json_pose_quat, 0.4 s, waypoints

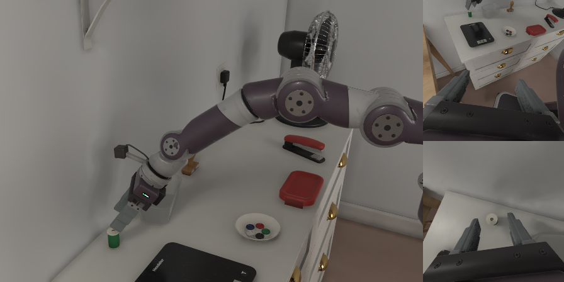R 656 -519 80, 56 -19 -81, -32 -95 0, 56. L 325 31 227, 17 -76 -63, -98 -19 -3, 94. Camera 818 390 733, -34 -82 -45, -93 36 4
{"right": {"position": [0.656, -0.519, 0.080], "rotation": [0.049, 0.939, -0.155, 0.304], "gripper": 0.056}, "left": {"position": [0.325, 0.031, 0.227], "rotation": [0.261, 0.693, -0.580, 0.339], "gripper": 0.094}}

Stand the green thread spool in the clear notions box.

{"right": {"position": [0.672, -0.517, 0.036], "rotation": [0.049, 0.936, -0.152, 0.314]}, "left": {"position": [0.326, 0.031, 0.226]}}
